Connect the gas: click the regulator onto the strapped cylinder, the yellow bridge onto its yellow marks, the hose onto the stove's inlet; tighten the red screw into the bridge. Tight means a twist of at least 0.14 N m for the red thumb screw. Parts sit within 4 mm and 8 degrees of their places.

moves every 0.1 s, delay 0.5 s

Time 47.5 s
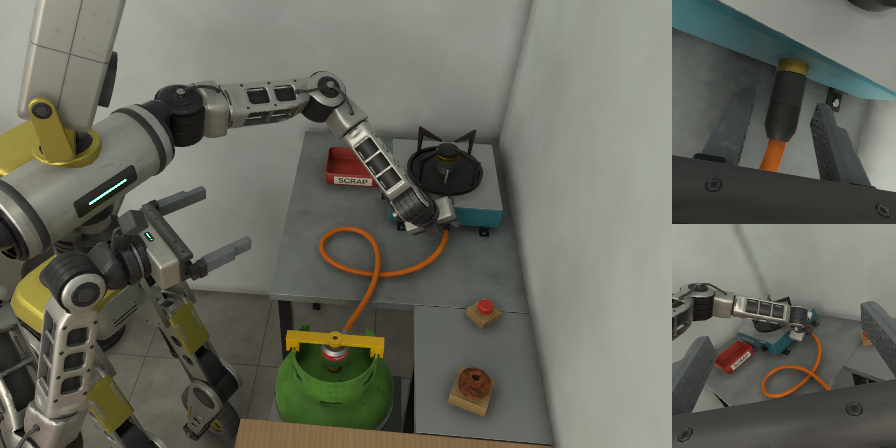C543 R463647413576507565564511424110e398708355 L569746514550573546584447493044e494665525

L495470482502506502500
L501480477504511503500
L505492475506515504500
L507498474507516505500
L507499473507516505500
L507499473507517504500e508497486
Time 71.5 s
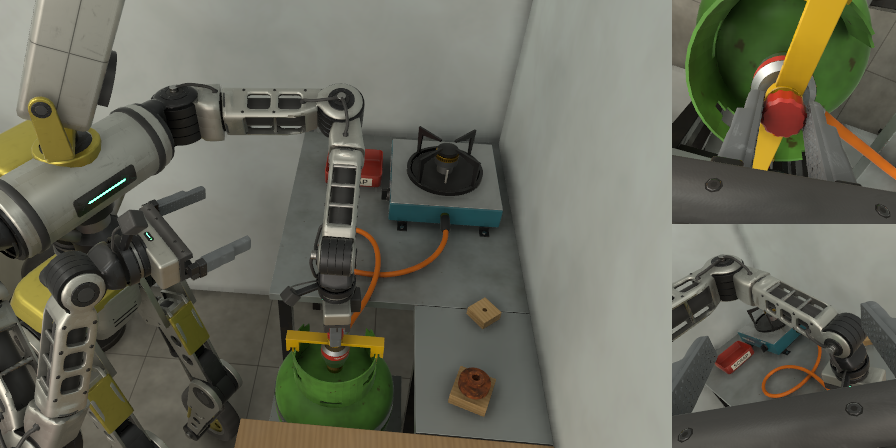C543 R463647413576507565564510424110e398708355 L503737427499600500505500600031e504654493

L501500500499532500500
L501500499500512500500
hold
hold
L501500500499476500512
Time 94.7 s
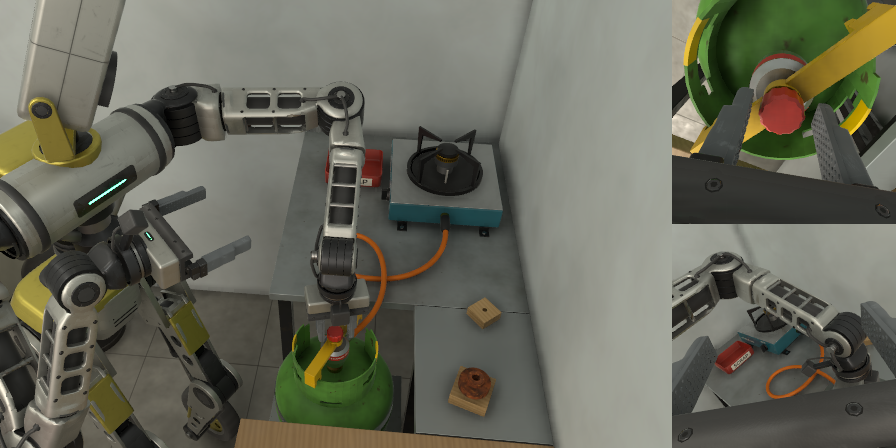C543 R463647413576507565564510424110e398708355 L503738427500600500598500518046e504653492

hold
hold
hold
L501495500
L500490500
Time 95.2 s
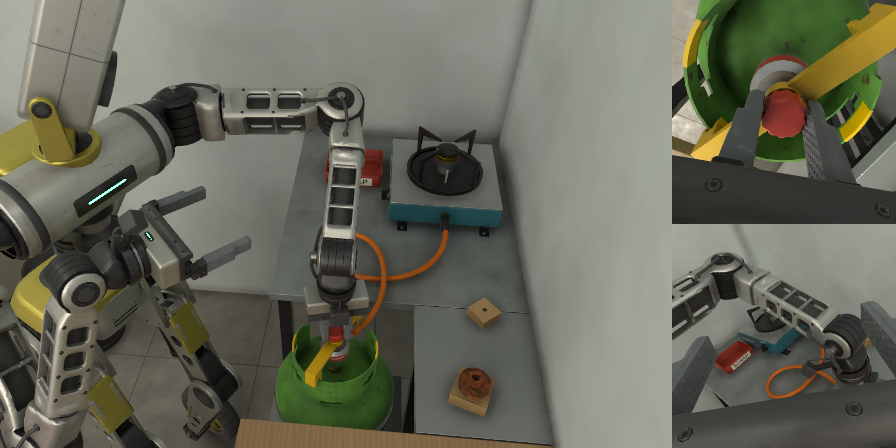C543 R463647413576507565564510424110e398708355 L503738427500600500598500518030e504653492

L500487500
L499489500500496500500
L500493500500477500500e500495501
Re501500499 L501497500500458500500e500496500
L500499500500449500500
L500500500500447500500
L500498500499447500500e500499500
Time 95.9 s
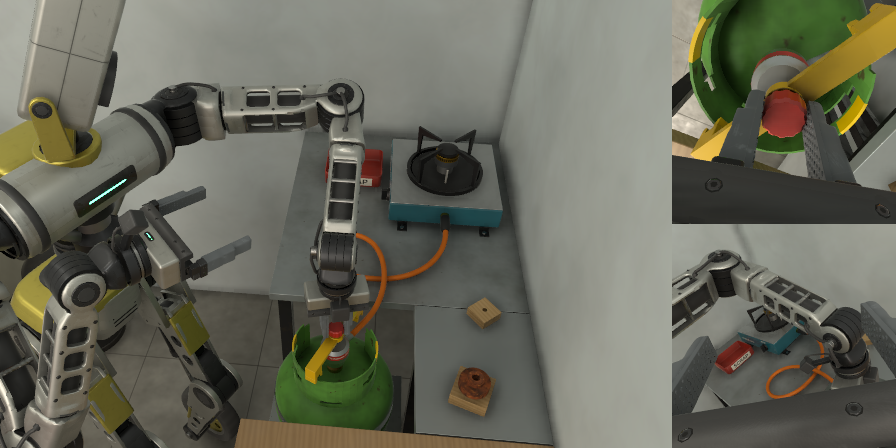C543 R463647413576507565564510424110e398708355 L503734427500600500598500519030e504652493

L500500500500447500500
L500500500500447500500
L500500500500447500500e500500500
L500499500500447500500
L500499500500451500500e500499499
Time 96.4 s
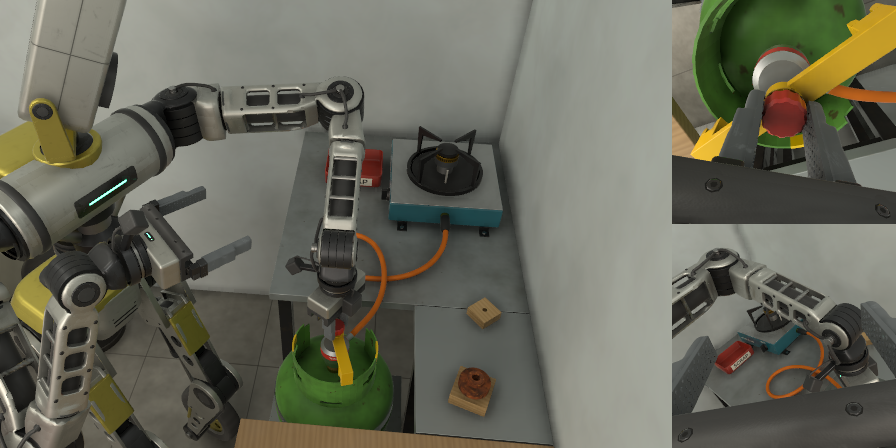C543 R463647413576507565564511424110e399708355 L503733427500600500553500585030e504651494

L500500500500469500500
hold
hold
hold
L499504500
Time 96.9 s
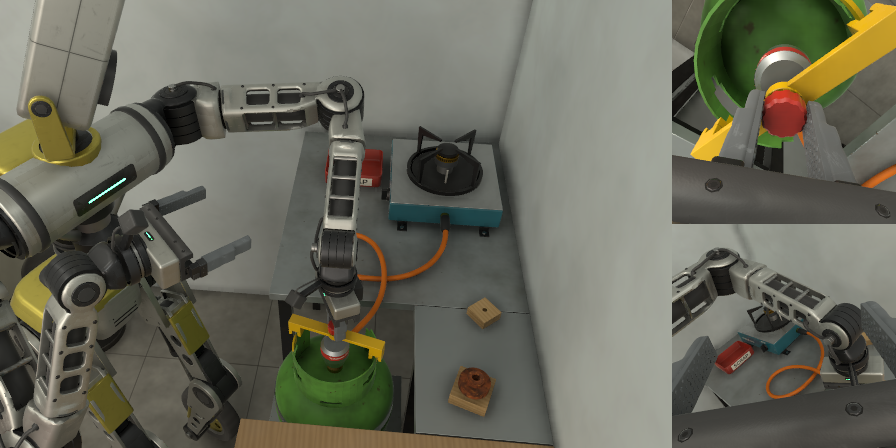C543 R463647413576507565564510424110e398708355 L503733427500600500458500591030e504650494

L499509500
L499511500
L500510500500500500513
L500507500
hold
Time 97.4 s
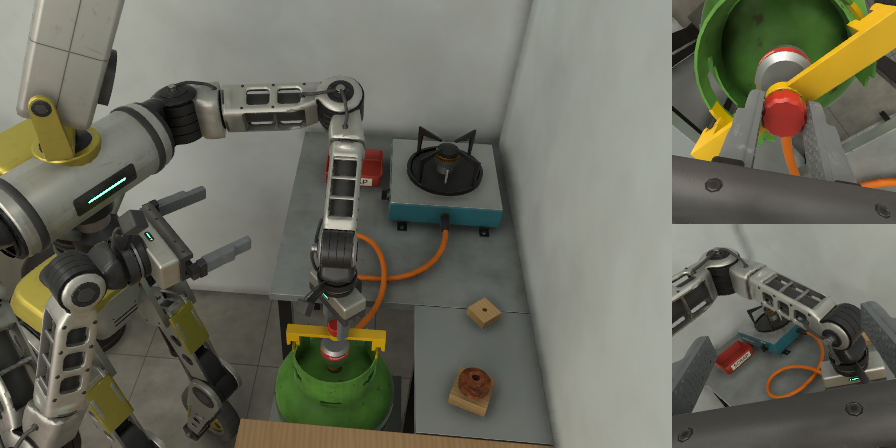C543 R463647413576507565564510424110e398708355 L503733427500600500442500582030e504650493

hold
L500500500500497500500
L500500500500478500500
Re501500500 L500500500500457500500e500498500
L500500500500448500500
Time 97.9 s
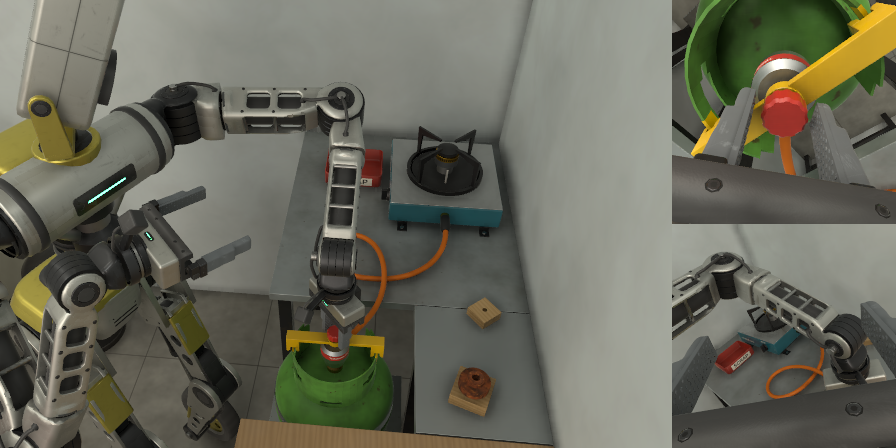C543 R463647413576507565564510424110e398708355 L503738427500600500442500582043e504653492

L500499500500447500500
L500500501500446500500
Re501500500 L500500500500446500500e500499500
L499500500500446500500
L500500499500446500500
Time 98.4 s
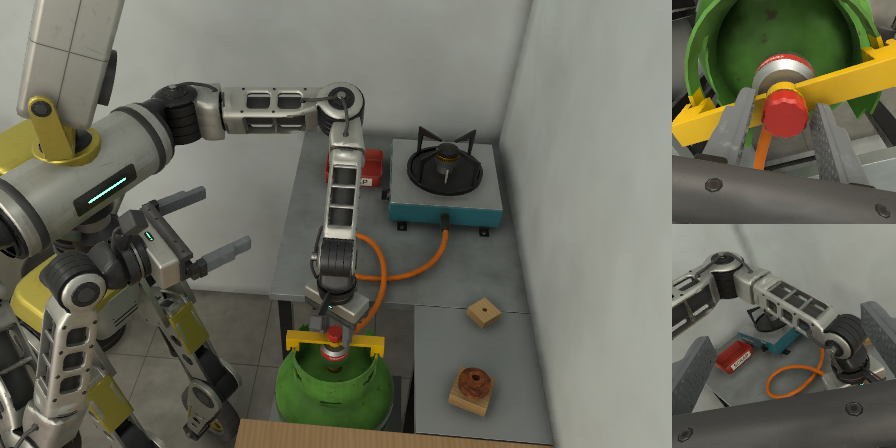C543 R463647413576507565564510424110e398708355 L503738427500600500414500550043e504653492

L500500500500446500500
L500501500500450500500e500500500
L500509500500469500500
L501517500500489500500
L500518500
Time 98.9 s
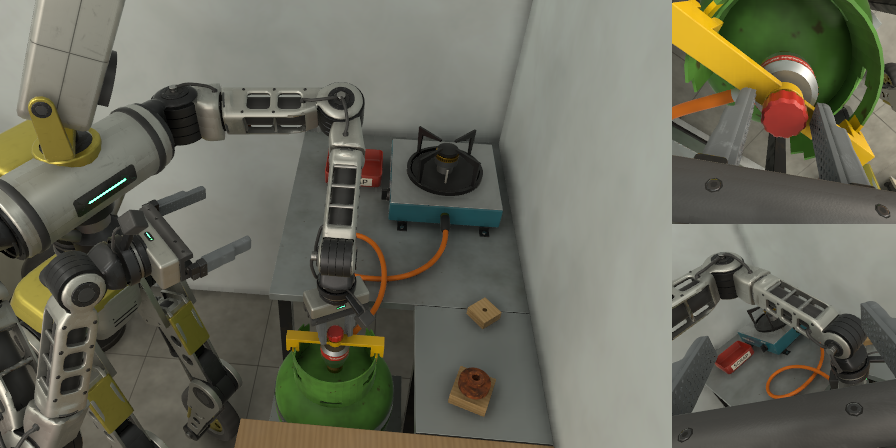C543 R463647413576507565564510424110e398708355 L503738427500600500412500453043e504653493

L500514500
hold
L500509502
hold
hold
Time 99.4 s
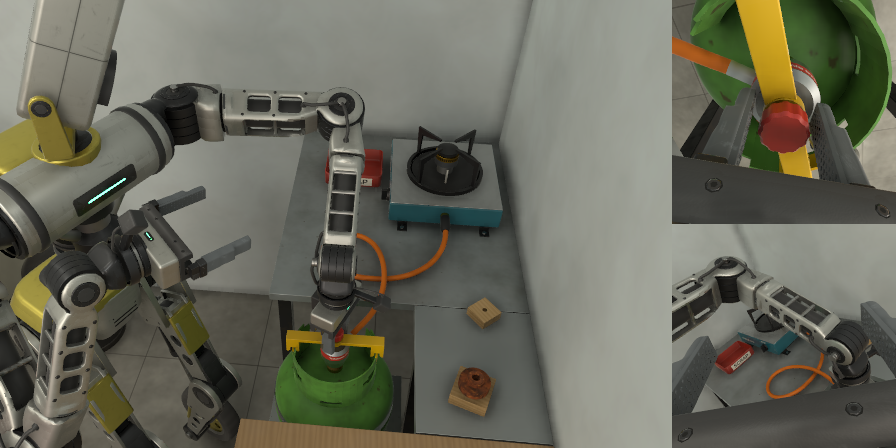C543 R463647413576507565564510424110e398708355 L503743427500600500452500412043e504655492

L500509501501496500500
L500508501501491500500
L500508501501486500500
L501508501501483500500
L501508501501482500500
L501509500501482500500e500502497
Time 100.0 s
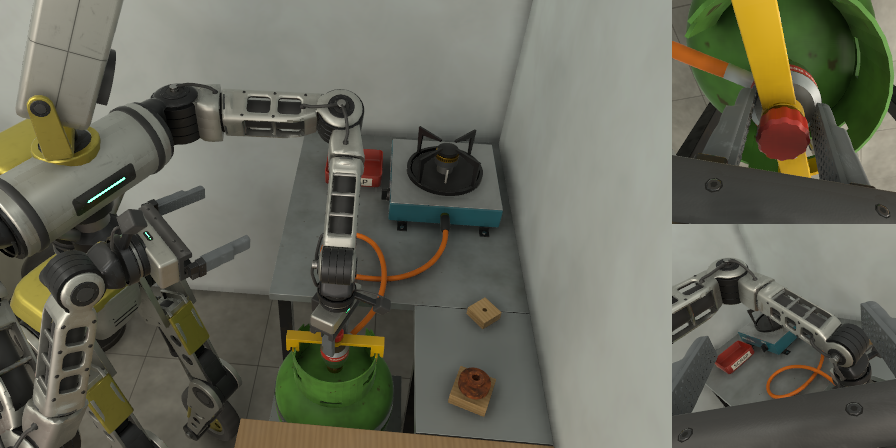C543 R462647413576507565564510424110e398708355 L503743427500600499452499412043e504656492

L500509500501481500500e500502497
L501509500500481500500e500503498
L500509500500481500500e500504499
L501509500501482500500e500505498
L500509500501486500500e500504498
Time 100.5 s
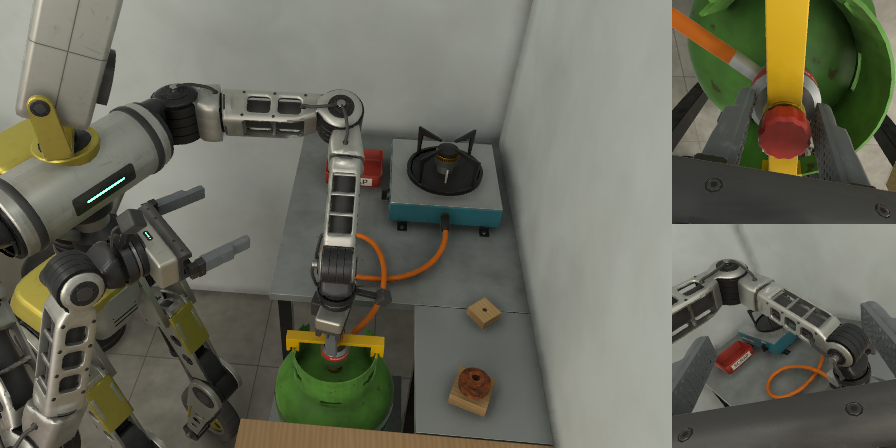C543 R462647413576507565564510424110e398708355 L503743427500600499476499403043e504657492

L501509500500490500500e500503497
L501509500500494500500
hold
hold
L501503500500500501524
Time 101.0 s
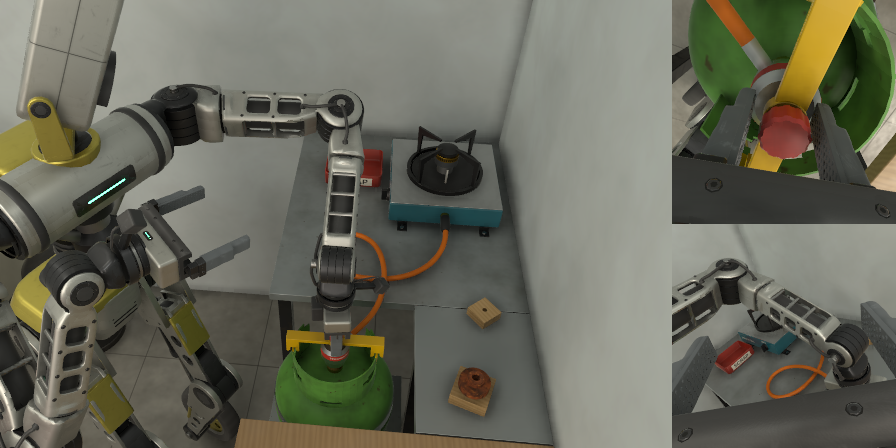C543 R462647413576507565564510424110e398708355 L503743427500600500509500400043e504657492

L501498500500503501500
L501497500499517500500
L500497500499532499500
L500499500499539500500
L500501500500538500500
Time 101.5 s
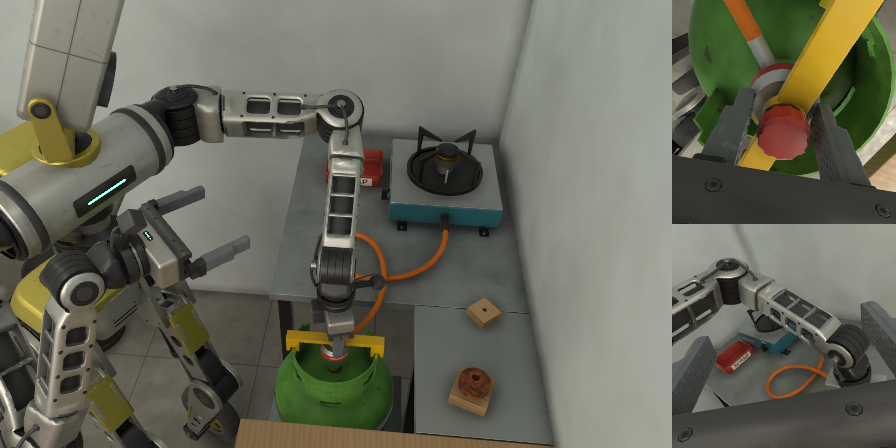C543 R462647413576507565564510424110e398708355 L503743427500600500518500402044e504656491

L500505500500523500500
L499509500500508500500
L500511500
L500510500
L500506500
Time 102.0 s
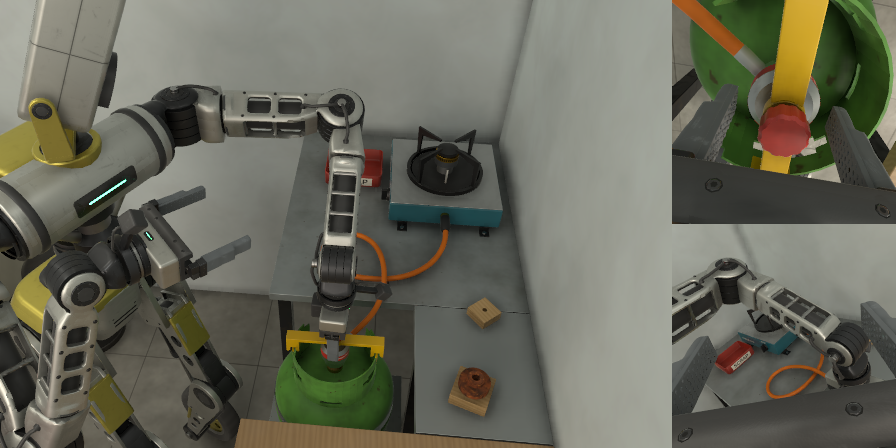C543 R463647413576507565564510424110e399708355 L503742427500600500478500402068e504656492

hold
hold
L500500500500500500460
L500500500500500500460
L500500500500500500460
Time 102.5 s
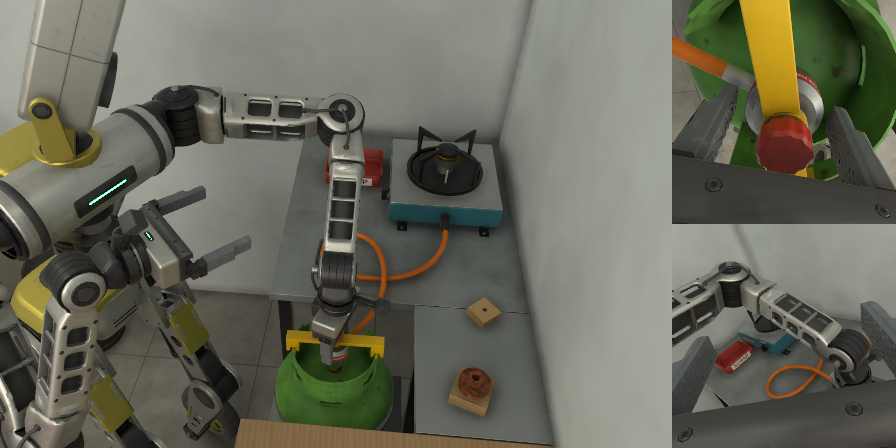C543 R463647413576507565564510424110e399708355 L503747427500600500459500409068e504658491

L501500501500500500490
L501500501500500500490
L501500501500500500490
hold
hold
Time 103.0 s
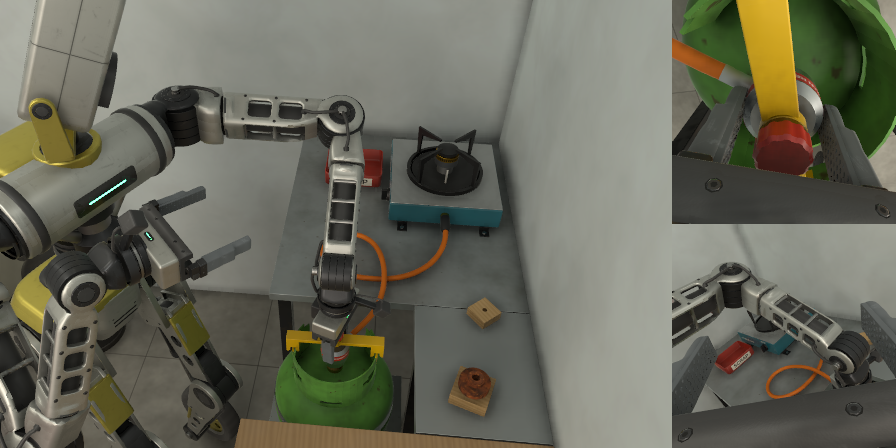C543 R463647413576507565564510424110e399708355 L503747427500600500459499409054e504659491

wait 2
L501500501500496500500
L501500501500492500500
L501500501500486500500e500498500
L501500500500481500500
L502500500500479500500
L501500500500479500500
L500500501500478500500
L500500500499477501500
L499500500499479501500
L501500500500481500500
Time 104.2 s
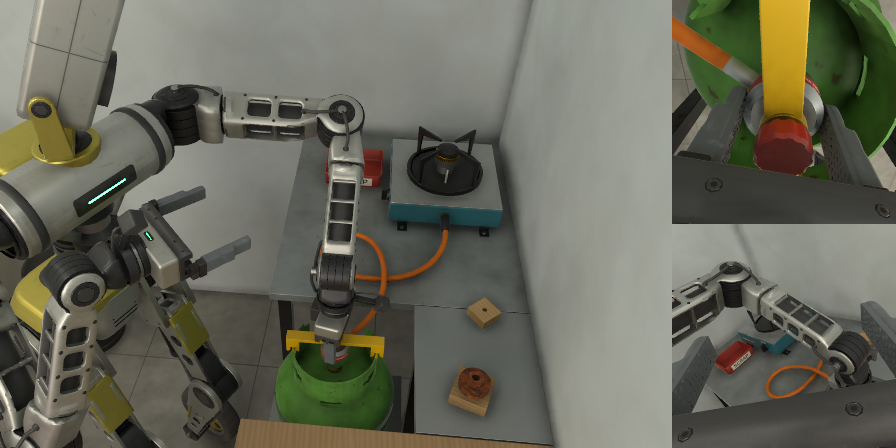C543 R463647413576507565564510424110e398708355 L503747427500600500475500403055e504658490

L502500500500485500500
L501500500500487500500
L500500500500490500500
hold
L500500500500494500500
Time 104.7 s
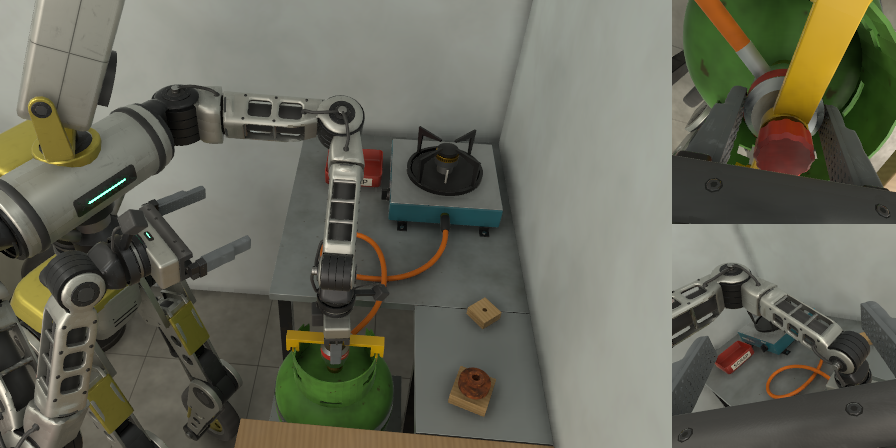C543 R463647413576507565564510424110e398708355 L503747427500600500507500400055e504659491

hold
L500500500500496500511
L500500500500498500500
L500500500500504500500e500498499
L500500500500519500500e500497499
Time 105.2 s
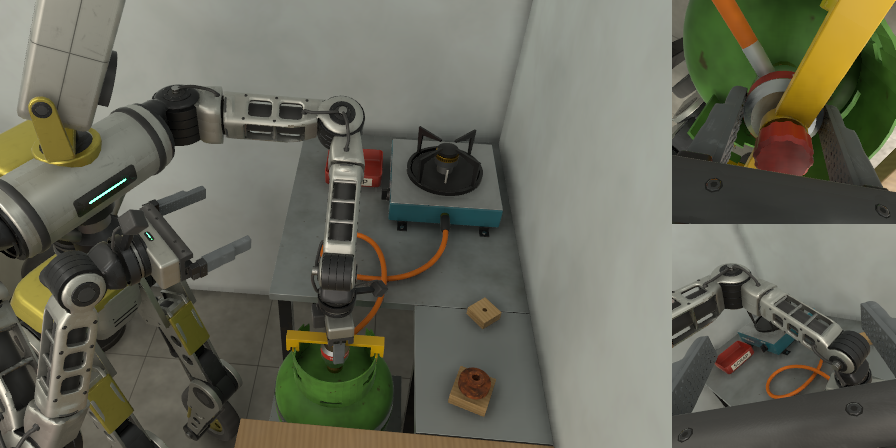C543 R463647413576507565564510424110e398708355 L503747427500600500516500401055e504659491

Re502501499 L500501499500532500500
L500501500500537500500e500499499
Re503500499 L500500500500536500500
L500500500499522500500e500497499
Re502501500 L500501500500508500500
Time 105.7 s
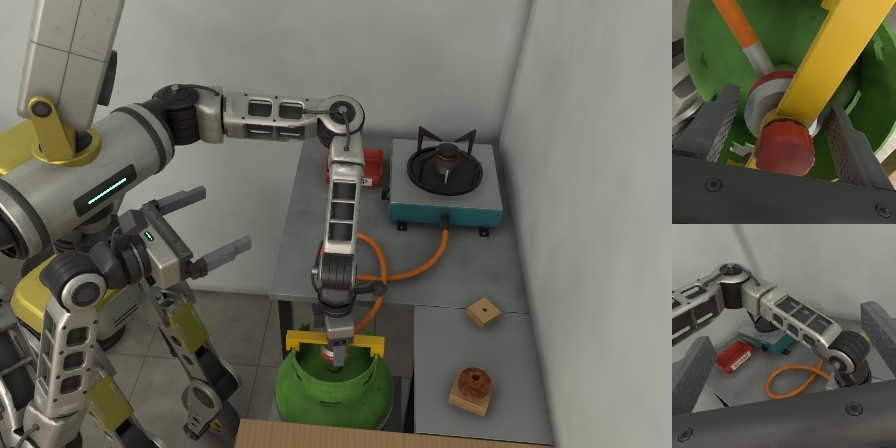C543 R463647413576507565564511424110e398708355 L503747427500600500512500401066e504659491

hold
L500501500500500500460
L500499500500499500460
L499500500500499500460
L500500501500499500490
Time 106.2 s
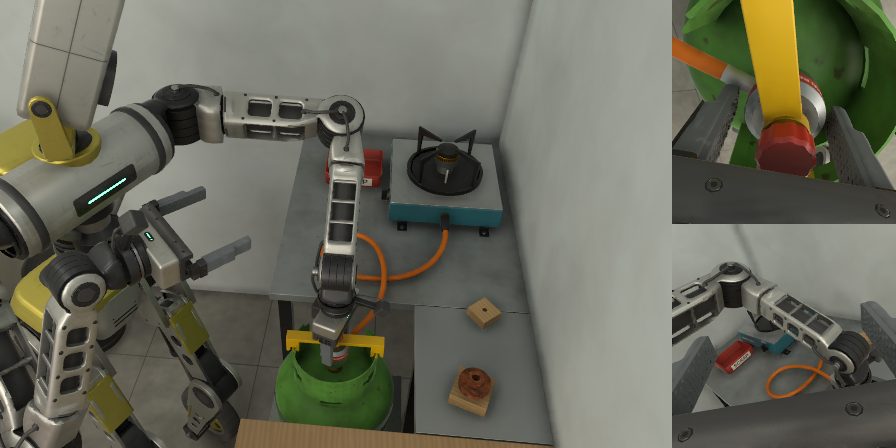C543 R463647413576507565564511424110e398708355 L503747427500600500459499409066e504659491

L500500501500499500490
L500500501500499500490
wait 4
L500497501
L500495501
hold
hold
L500493501
L500491501
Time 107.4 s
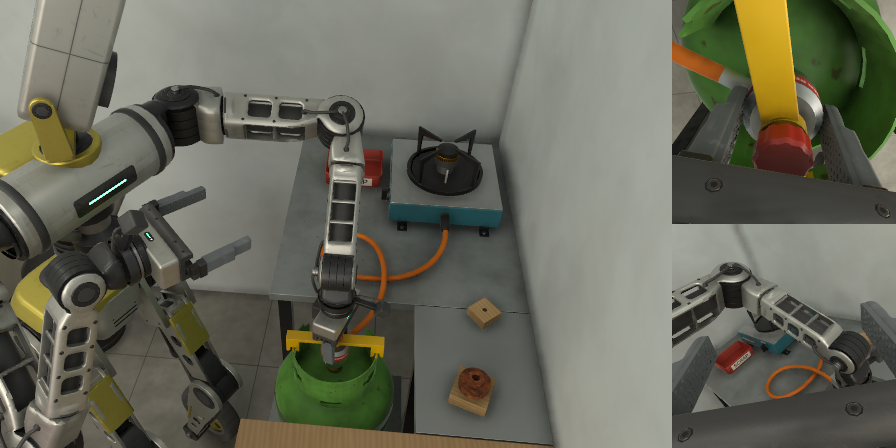C543 R463647413576507565564511424110e398708355 L503747426500600499458499409054e504659491

hold
hold
L500489501
L500487501
L500493501500500500500
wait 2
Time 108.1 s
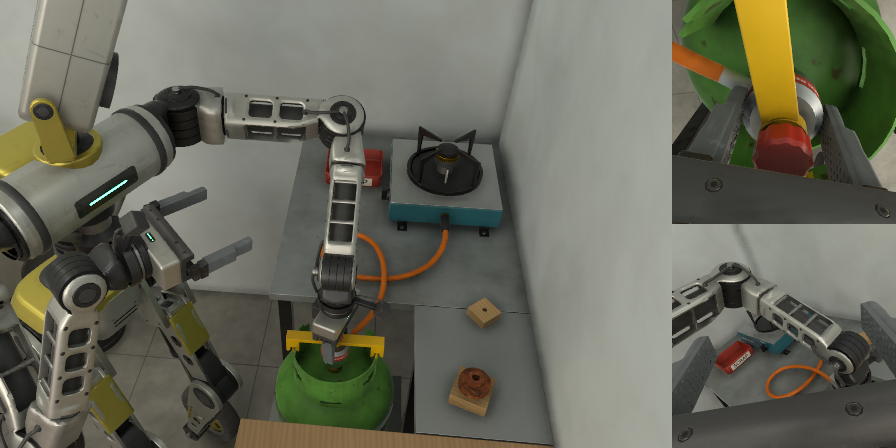C543 R463647413576507565564511424110e398708355 L503747427500600500458499409054e504659491

hold
L500501500
L500504500
L500506500
L500505500500497500500
L500502500500482500500e500499498
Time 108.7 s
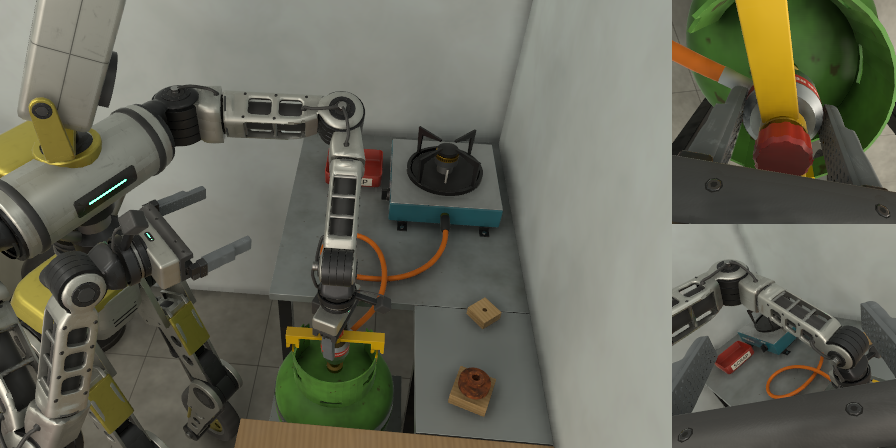C543 R463647413576507565564511424110e398708355 L503744427500600499459499409054e504657492

L500500500501467500500
L500499500501460500500
L499499500500461500500
L500499500500476500500
L500499500500492500500
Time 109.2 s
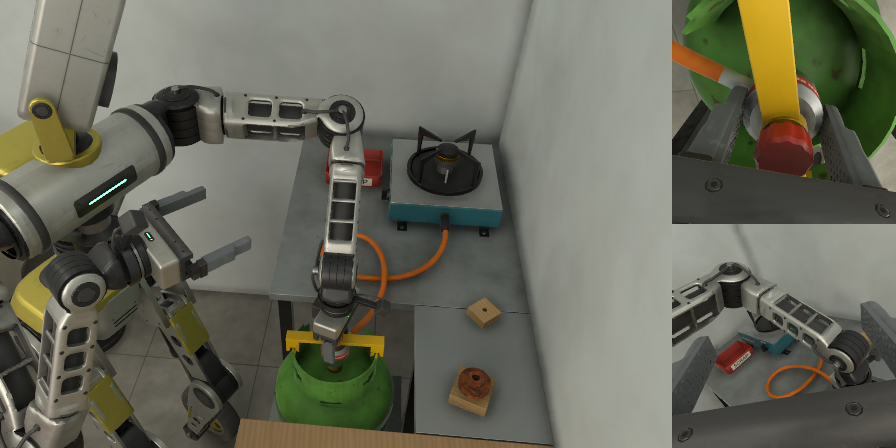C543 R463647413576507565564511424110e398708355 L503747427500600499464499407054e504659491

hold
hold
L500504500
L500509500
L500513500
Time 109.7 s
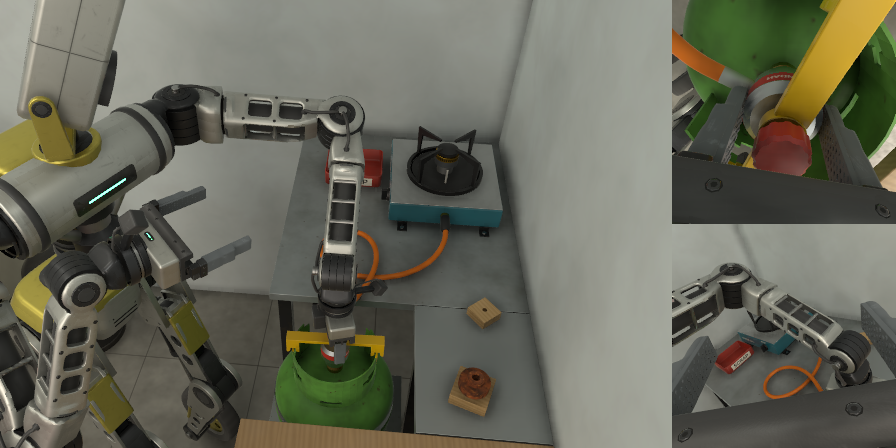C543 R463647413576507565564510424110e398708355 L504747427500600500520500402054e504659491

L500517501
L500517500
hold
hold
L499511500
L499505500e500499501
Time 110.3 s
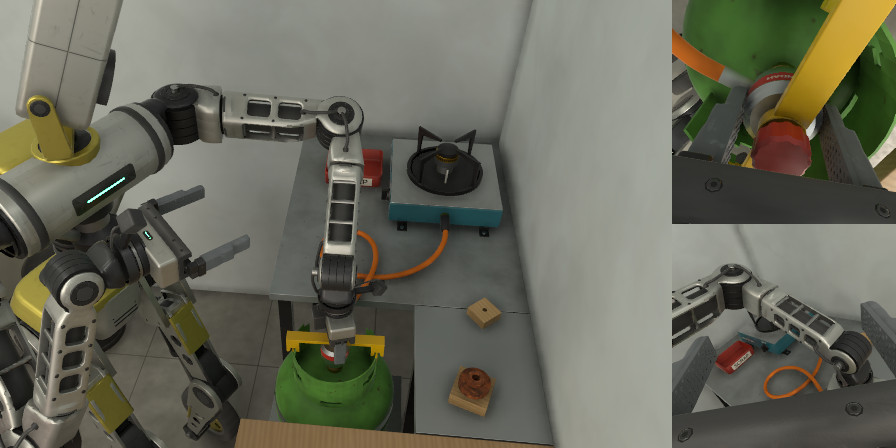C543 R462647413576507565564510424110e398708355 L503747427500600500520500402054e504660491

L499500500e500497502
Re503500499 L500496500e500496502
L500495499
hold
hold
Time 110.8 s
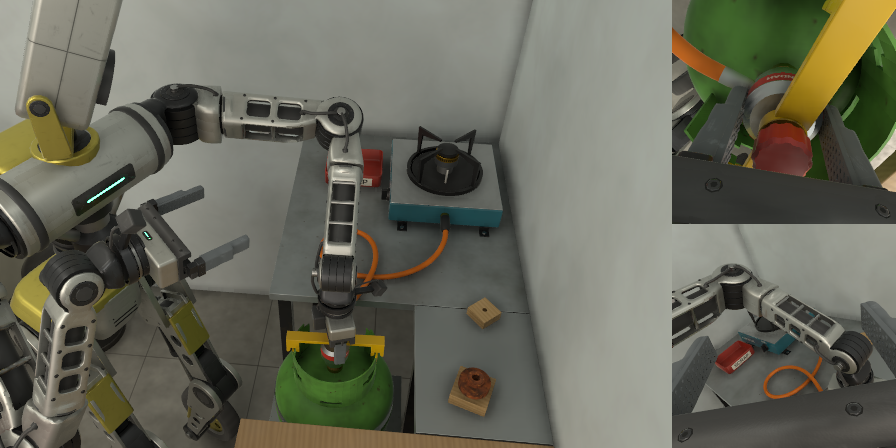C543 R462647413576507565564510424110e398708355 L503747427500600501520501402054e504660490

hold
L500497500
L501499500499500500512
L501500500
hold
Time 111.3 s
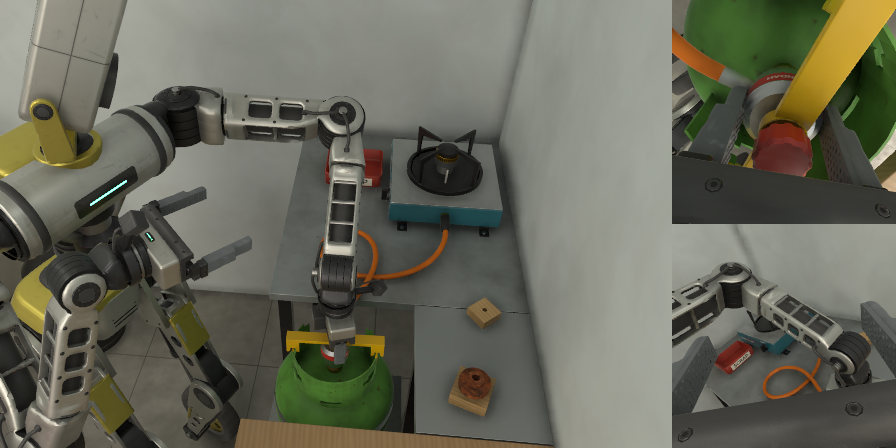C543 R463647413576507565564511424110e399708355 L503747427500600501520501402054e504659490

hold
L499500501
L499491500
L501483500500501500500
L504487500500504500500
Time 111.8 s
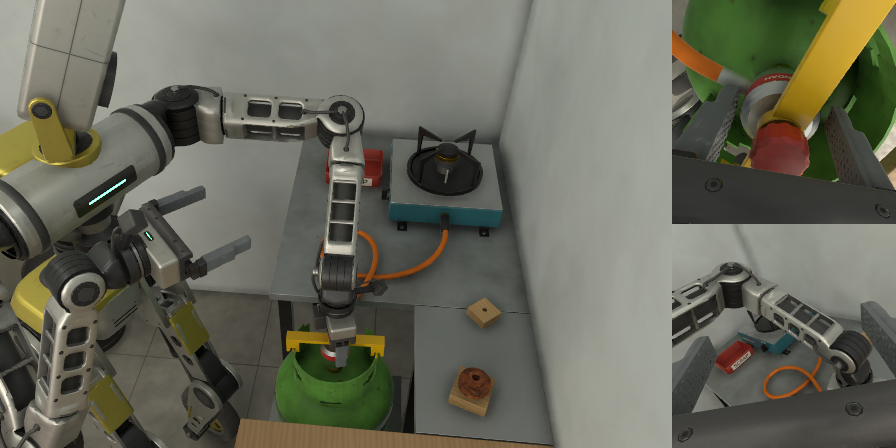C543 R463647413576507565564510424110e398708355 L504747427500600500520500402066e504659490

L508494499500508500500
L510499499500510500500
L509500499500510500500
L508501500500510500500
L509500500500510500500
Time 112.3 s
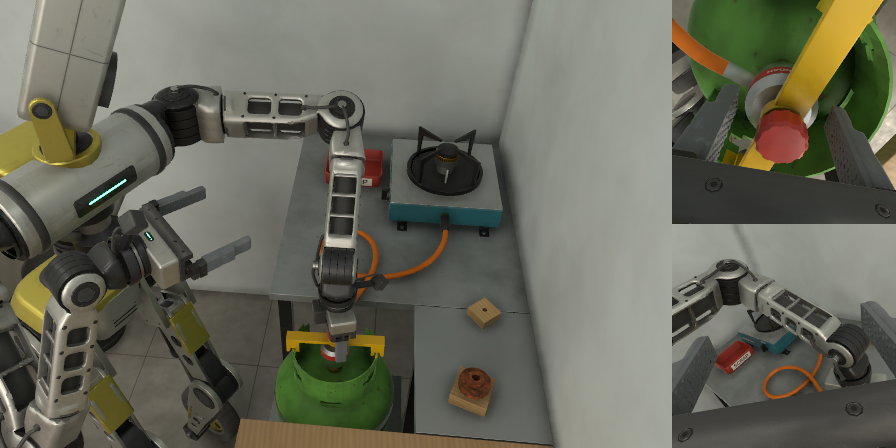C543 R463647413576507565564510424110e398708355 L504743427500600500519500402066e504657492

L508500500500508500500
L507500500500506500500
L503500500500504500500
L501500500
hold
